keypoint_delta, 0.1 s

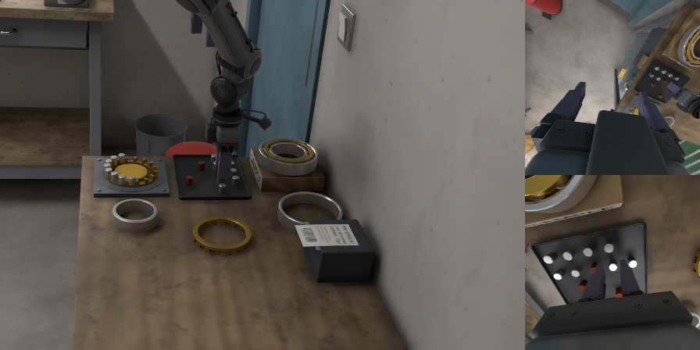R -8 831 1534, 0 100 0, 18 0 -98, 28. L -88 603 1821, 0 100 0, 43 0 -90, 94. Base. Camera 1726, 5 48 88, 99 -10 0

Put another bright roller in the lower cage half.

R500504500500499500500499500 L500500500 B500500500
